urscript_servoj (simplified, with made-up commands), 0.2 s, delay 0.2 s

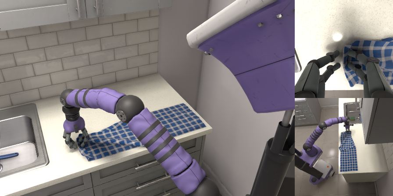R joints 30 48 1 63 0 69 119, 604 -304 935, 0 0 -100, -85 -52 0, 18, tips 18 -17 147, 18 17 147, -18 17 147, -18 -17 147. Torso joints 500. Camera 168 629 1860, 10 -82 -57, -99 -12 0
servoj([0.5180, 0.8403, 0.0138, 1.0952, -0.0061, 1.2055, 2.0826])
rq_move(218)
set_thumb([0.018, -0.017, 0.147])
set_index([0.018, 0.017, 0.147])
set_middle([-0.018, 0.017, 0.147])
set_ring([-0.018, -0.017, 0.147])
set_torso([0.500])

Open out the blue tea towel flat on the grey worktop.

servoj([0.5203, 0.8249, 0.0332, 1.0483, -0.0206, 1.2691, 1.9899])
rq_move(170)
set_thumb([0.018, -0.030, 0.147])
set_index([0.018, 0.030, 0.147])
set_middle([-0.018, 0.030, 0.147])
set_ring([-0.018, -0.030, 0.147])
